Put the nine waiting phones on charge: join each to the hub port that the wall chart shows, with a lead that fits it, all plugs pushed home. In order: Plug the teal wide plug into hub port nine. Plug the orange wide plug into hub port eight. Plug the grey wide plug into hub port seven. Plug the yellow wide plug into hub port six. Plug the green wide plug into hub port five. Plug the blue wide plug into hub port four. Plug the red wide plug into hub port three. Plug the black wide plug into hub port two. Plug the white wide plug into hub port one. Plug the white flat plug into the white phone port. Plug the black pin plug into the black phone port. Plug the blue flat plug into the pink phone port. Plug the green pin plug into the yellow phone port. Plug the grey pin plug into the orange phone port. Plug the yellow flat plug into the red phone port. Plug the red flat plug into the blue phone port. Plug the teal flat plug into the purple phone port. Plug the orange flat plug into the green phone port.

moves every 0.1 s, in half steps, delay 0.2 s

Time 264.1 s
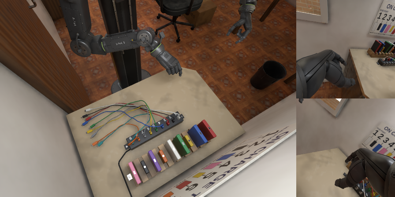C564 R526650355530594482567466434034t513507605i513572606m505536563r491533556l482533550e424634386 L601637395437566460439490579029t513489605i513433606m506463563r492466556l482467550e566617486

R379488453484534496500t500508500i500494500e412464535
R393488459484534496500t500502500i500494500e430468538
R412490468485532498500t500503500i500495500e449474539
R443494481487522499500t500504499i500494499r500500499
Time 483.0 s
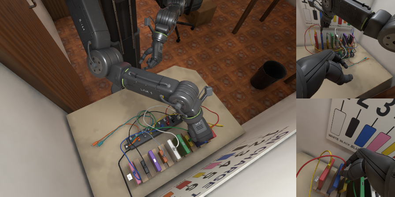C564 R546639283526596512540501408001t513530605i513549606m505538552r492536547l482535542e461608338 L493637356429566476460490591011t513477604i513444605m505463562r491466555l482467550e538636454

R501504504t504525488i505476488
R501506504t504527487i505474487
hold
R501508502500498500500
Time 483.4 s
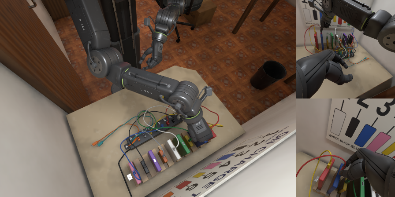C564 R547640283527596512539501408000t513530604i513549606m505538552r492536547l482535542e461609338 L493637356429566476460490591011t513477604i513444605m505463562r491466555l482467550e538636454

R499510502
hold
R499510502
hold
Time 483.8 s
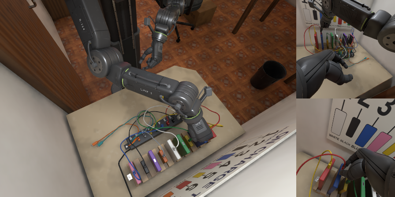C564 R547640283527596512540500408000t514531604i514549606m505538552r492536547l482535542e461609338 L493637356429566476460490591011t513477604i513444605m505463562r491466555l482467550e538636454

hold
hold
Rt504531484i507468481
R499510502t504532482i507467479
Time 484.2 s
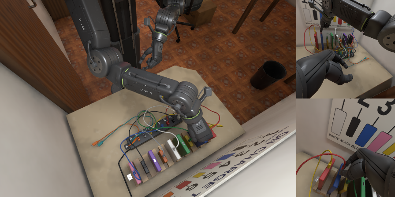C564 R547640283527596512540500408000t514531604i514549606m505538552r492536547l482535542e461609338 L493637356429566476460490591011t513477604i513444605m505463562r491466555l482467550e538636454

R499512502
R497514503
hold
R497514503
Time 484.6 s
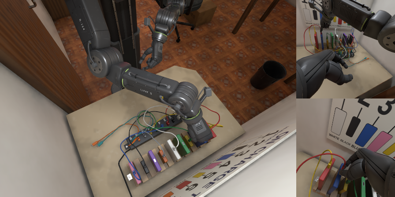C564 R547640283527596512540500408000t515531604i513549606m505538552r492536547l482535542e461609338 L493637356429566476460490591011t513477604i513444605m505463562r491466555l482467550e538636454

R499516502
R499518502
hold
hold
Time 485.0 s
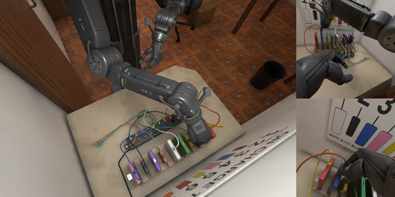C564 R546641283527595512540500408000t515531604i513549606m505538552r492536547l482535542e461609338 L493637356429566476460490591011t513477604i513444605m505463562r491466555l482467550e538636454

Rt502532482
hold
hold
R497514505501498502500
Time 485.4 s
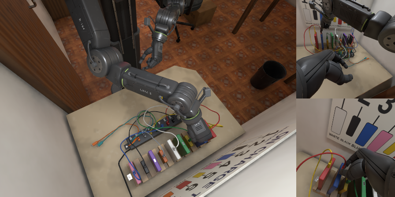C564 R547641283527595512540500409000t515531604i513549606m505538552r492536547l482535542e461609338 L493637356429566476460490591011t513477604i513444605m505463562r491466555l482467550e538636454

R497514505501496502500
R495514504501494502500
R495514504501492502500t501531482i508466479
hold
R495514505
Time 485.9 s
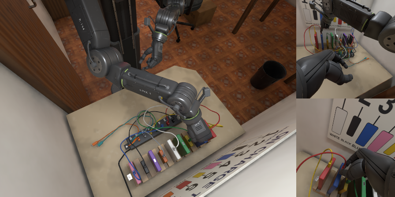C564 R546641283527596512542500409000t515532604i513549606m505538552r492536547l482535542e461609338 L493637356429566476460490591011t513477604i513444605m505463562r491466555l482467550e538636454

R497514505
hold
hold
Rt502532482i508464477
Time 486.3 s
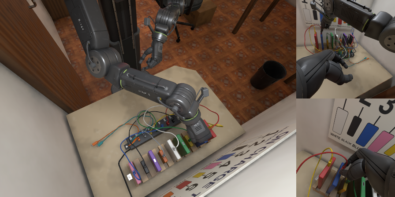C564 R546641283527596513544499410000t514532604i513549606m505538552r492536547l482535542e460609338 L493637356429566476460490591011t513477604i513444605m505463562r491466555l482467550e538636454

R497516505i508464476
R498518507
Ri508463476
R499510504501500502500
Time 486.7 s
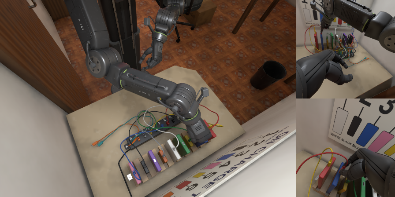C564 R546641283527595513544499410000t514532604i513550606m505538552r492536547l482535542e460609338 L493637356429566476460490591011t513477604i513444605m505463562r491466555l482467550e538636454

hold
hold
hold
hold
R499506504t504531483i507464477
